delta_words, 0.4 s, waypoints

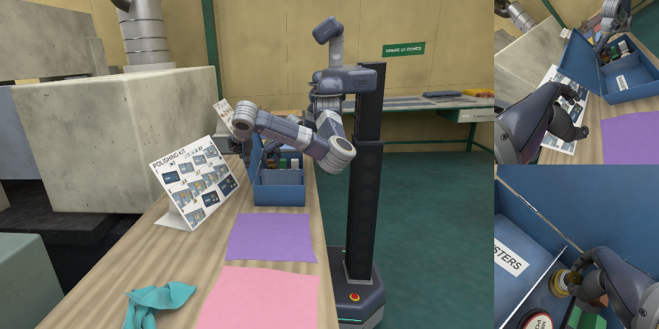R 88 513 1335, 0 100 -1, -100 0 4, 22, tips 15 28 124, 24 64 125, 6 65 126, -10 43 56, -22 42 51. L -32 337 949, -3 98 17, 19 18 -97, 55, tips 15 -12 124, 24 -82 125, 6 -82 125, -10 -40 66, -21 -40 60. Base. Camera 603, -3 35 94, 100 8 0

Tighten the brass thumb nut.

R right 1 up 1 cw 15 close 15t500511497i499494499m500491497r500500500l501499501 L away 1 open 1t500501500i500500500m500501500r500500500l500500500 B500500500
